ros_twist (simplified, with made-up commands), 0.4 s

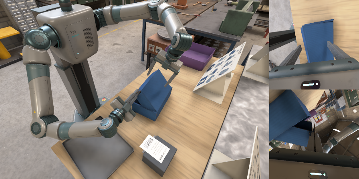R 584 -70 156, -4 100 1, -77 -4 64, 2. L 640 57 187, -32 -1 -95, 95 4 -32, 110. Base. Camera 866 -519 694, -40 59 -70, 83 55 -1

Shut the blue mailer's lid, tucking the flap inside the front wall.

right_twist: {linear: {x: 0.000, y: 0.000, z: 0.000}, angular: {x: 0.00, y: 0.00, z: 0.00}}
right_gripper: {position: 0.000}
left_twist: {linear: {x: -0.017, y: 0.002, z: -0.047}, angular: {x: -0.02, y: 0.00, z: 0.00}}
left_gripper: {position: 0.110}
cmd_vel: {linear: {x: 0.000, y: 0.000}, angular: {z: 0.000}}
